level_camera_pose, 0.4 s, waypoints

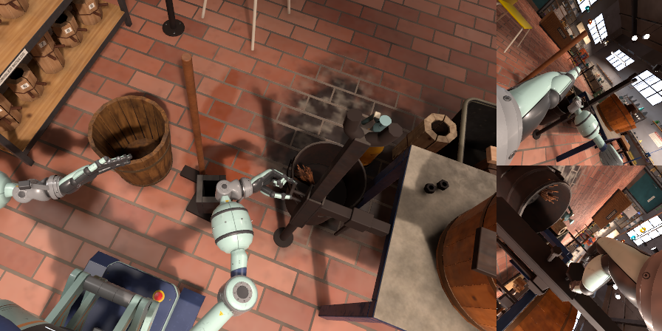R 213 1082 375, 93 -7 -36, 37 25 90, 22, tips 16 23 124, 14 76 125, 6 44 67, -10 41 59. L -309 919 310, 89 0 -45, -45 -3 -89, 28, tips 55 -104 75, 26 -140 101, 5 -154 102, -18 -145 97. Camera 1719, 6 92 39, 100 -7 0
R553770344593493464537525590022t500500500i500500500m500500500r500500500 L423730328589500455455497411028t500500500i500500500m500500500r500500500

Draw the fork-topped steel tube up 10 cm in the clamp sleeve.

R553770344592499461539494592007t502531489i505469491m500501496r500501497 L423730328589500455455497411029i501498497
